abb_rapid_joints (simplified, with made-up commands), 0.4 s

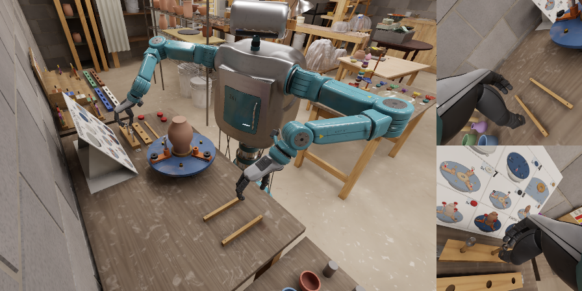R joints 109 76 -123 113 44 -67 95, 479 -453 94, 0 0 -100, 74 -68 0, 20, tips 16 29 124, 24 64 126, 6 65 125. L joints 111 76 -109 121 74 -49 28, 477 300 172, 0 -1 -100, -92 39 0, 64, tips 15 -7 124, 24 -86 126, 6 -86 126. Torso joints 289. Base. Camera 910 509 706, -61 -50 -61, -65 76 3
T_ROB_R: MoveAbsJ [109.3,75.9,-122.5,112.8,44.1,-67.4,95.1], v10, fine, tool0;
T_ROB_R: g_MoveTo 20.1;
T_ROB_R: Set_thumb [15.6,29.3,124.4];
T_ROB_R: Set_index [23.5,64.2,125.6];
T_ROB_R: Set_middle [6.1,64.6,125.3];
T_ROB_L: MoveAbsJ [111.2,76.3,-108.9,120.6,73.6,-48.8,27.7], v10, fine, tool0;
T_ROB_L: g_MoveTo 64.1;
T_ROB_L: Set_thumb [15.0,-7.0,124.5];
T_ROB_L: Set_index [24.0,-86.0,125.5];
T_ROB_L: Set_middle [6.0,-86.2,125.5];
Set_torso [289.0];
Set_base [0.0,0.0,0.0];

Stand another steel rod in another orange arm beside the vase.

T_ROB_R: MoveAbsJ [106.3,74.7,-123.1,111.3,41.7,-65.2,97.7], v50, fine, tool0;
T_ROB_R: g_MoveTo 6.1;
T_ROB_R: Set_thumb [15.5,35.7,124.4];
T_ROB_R: Set_index [23.6,54.9,125.7];
T_ROB_R: Set_middle [6.1,56.7,125.3];
T_ROB_L: g_MoveTo 63.8;
T_ROB_L: Set_thumb [14.8,-7.6,124.5];
T_ROB_L: Set_index [24.0,-86.2,125.6];
T_ROB_L: Set_middle [6.0,-86.7,125.5];
